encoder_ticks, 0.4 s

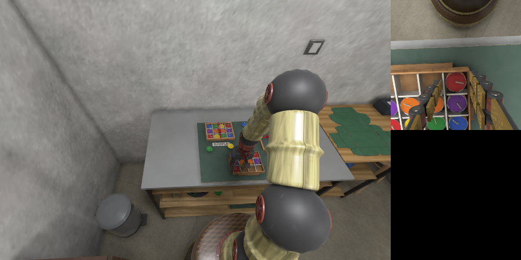R joints 28 12 42 106 0 20 -13, 415 -204 54, 0 0 -100, 27 96 0, 46. Torso joints 236. Base. Camera 49 165 943, 60 -20 -77, -31 -95 0
2369,2180,2524,3256,2053,2278,1900,46,236,0,0,2048

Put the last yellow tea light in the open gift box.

2353,2215,2491,3197,2052,2337,1916,52,236,0,0,2048
